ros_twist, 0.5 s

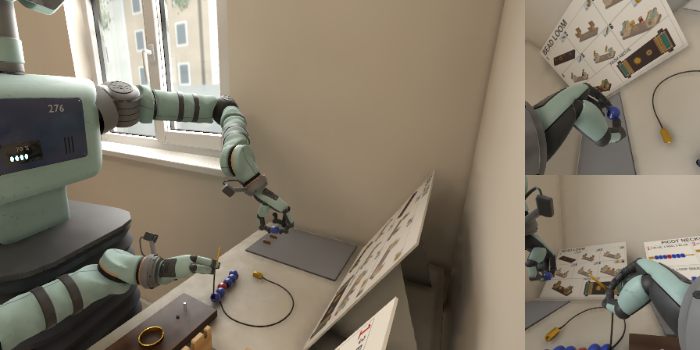R 419 80 895, 64 67 -39, 75 -41 53, 0, tips 15 32 90, 16 42 92, 5 37 53. L 494 237 910, 1 -3 -100, -99 -12 0, 8, tips 15 -25 90, 15 -53 91, 5 -37 53. Base. Camera 686 -384 1242, -33 91 -27, 94 34 0

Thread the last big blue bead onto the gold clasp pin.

right_twist: {linear: {x: 0.000, y: 0.000, z: 0.000}, angular: {x: 0.00, y: 0.00, z: 0.00}}
right_gripper: {position: 0.000}
right_thumb: {thumb_x: 0.000, thumb_y: 0.000, thumb_z: 0.000}
right_index: {index_x: 0.000, index_y: 0.000, index_z: 0.000}
right_middle: {middle_x: 0.000, middle_y: 0.000, middle_z: 0.000}
left_twist: {linear: {x: -0.148, y: -0.156, z: 0.064}, angular: {x: -0.46, y: 0.02, z: 0.24}}
left_gripper: {position: 0.000}
left_thumb: {thumb_x: 0.000, thumb_y: 0.000, thumb_z: 0.000}
left_index: {index_x: 0.000, index_y: 0.000, index_z: 0.000}
left_middle: {middle_x: 0.000, middle_y: 0.000, middle_z: 0.000}
cmd_vel: {linear: {x: 0.000, y: 0.000}, angular: {z: 0.000}}
